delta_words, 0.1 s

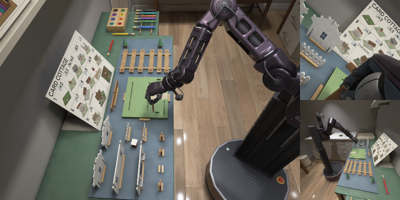R -23 743 551, -15 99 0, -99 -14 7, 0, tips 13 34 104, 20 44 106, 5 45 105, -8 35 47, -18 35 43. Base. Camera 877, -4 80 60, 100 5 0

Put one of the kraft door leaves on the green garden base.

R left 6 down 7 away 62 tipleft 1t506534477i495479489m498481488r500500500l500500500 B500500500
